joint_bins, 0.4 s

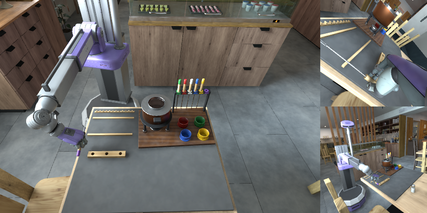R joints -10 88 254 37 -88 -95, 744 230 65, 4 1 -100, -21 98 0, 9, tips 14 30 122, 24 54 121, 6 55 124, -8 28 68, -18 29 63. Torso joints 539. Base. Camera 1148 677 841, -68 -10 -72, -18 98 3

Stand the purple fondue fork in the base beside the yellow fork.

120 140 84 122 143 134 0 128 128 128 128 128 128 128 128 128 128 128 128 128 128 128 128 128 128 128
